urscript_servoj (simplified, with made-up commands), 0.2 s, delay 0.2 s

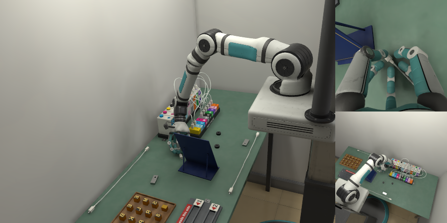R joints 14 78 76 40 56 26, 559 16 824, -19 60 -77, 24 -74 -63, 32, tips 0 -24 147, 22 -7 146, 15 20 145, -14 18 146, -23 -8 146. Torso joints 866. Base. Camera -82 1171 1775, 45 -76 -48, -88 -46 -10
servoj([0.2441, 1.3635, 1.3316, 0.7055, 0.9837, 0.4540])
rq_move(204)
set_thumb([0.000, -0.024, 0.147])
set_index([0.022, -0.007, 0.146])
set_middle([0.015, 0.020, 0.145])
set_ring([-0.014, 0.018, 0.146])
set_little([-0.023, -0.008, 0.146])
set_torso([0.866])
set_base([0.000, 0.000, 0.0000])

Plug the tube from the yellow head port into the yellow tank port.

servoj([0.3071, 1.2757, 1.3323, 0.6320, 1.0703, 0.4902])
rq_move(202)
set_thumb([0.000, -0.022, 0.146])
set_index([0.021, -0.007, 0.146])
set_middle([0.014, 0.020, 0.147])
set_ring([-0.013, 0.019, 0.147])
set_little([-0.021, -0.007, 0.146])
set_base([0.000, 0.000, -0.0001])
